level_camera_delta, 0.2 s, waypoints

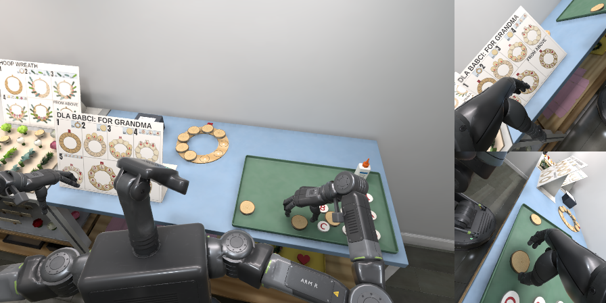R 240 830 517, 0 100 1, -94 0 35, 65, tips 15 7 124, 23 87 126, 7 87 125, -10 40 66, -21 39 60. L -537 734 529, 3 100 3, -52 4 -86, 96, tips 15 12 123, 21 -106 124, 4 -106 125, -13 -107 122, -28 -104 102. Base. Camera 880, -1 71 70, 100 1 0

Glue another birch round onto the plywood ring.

R503501498500500500501t500499500i500500500m500500500r500500500l500500500 L500500501500500500500 B500500500
